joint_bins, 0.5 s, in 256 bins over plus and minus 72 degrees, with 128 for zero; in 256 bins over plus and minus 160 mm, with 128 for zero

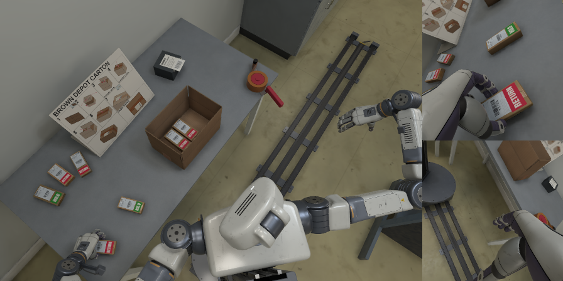R joints 33 95 -19 86 121 -100 -76, 380 -546 234, -4 -17 -98, 23 96 -17, 96, tips 15 -12 123, 21 106 124, 4 107 125, -12 107 122, -28 104 102. L joints 72 144 -108 114 132 -40 -73, 122 568 37, -5 1 -100, -97 24 5, 48, tips 15 -14 124, 24 -77 125, 6 -77 125, -10 -40 61, -21 -39 55. Torso joints 610. Base. Camera 8 160 1227, 39 -10 -92, -17 -98 3

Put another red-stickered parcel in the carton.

128 127 129 128 127 127 129 255 128 128 128 128 128 128 128 128 128 128 128 128 128 128 128 121 132 138 130 135 123 128 88 128 128 128 128 128 128 128 128 128 128 127 126 127 127 126 127 128 128 128
